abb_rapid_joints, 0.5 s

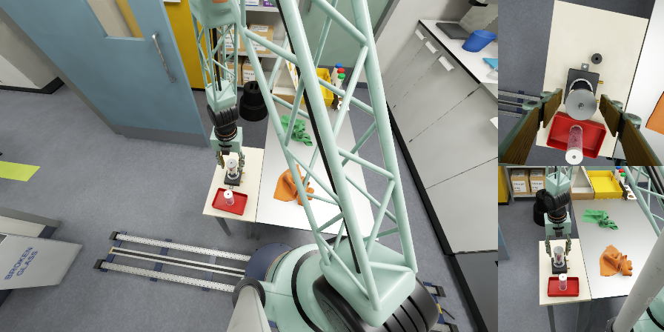R joints -40 42 128 1 10 -144, 483 379 139, 0 0 -100, 5 -100 0, 80. Torso joints 256. Camera 48 220 870, 52 8 -85, 15 -99 0
MoveAbsJ [-39.9,42.3,128.3,0.6,9.6,-143.6], vmax, fine, tool0;
g_MoveTo 80.2;
Set_torso [255.9];

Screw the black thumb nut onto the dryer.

MoveAbsJ [-39.3,37.8,127.7,0.4,14.7,-144.0], vmax, fine, tool0;
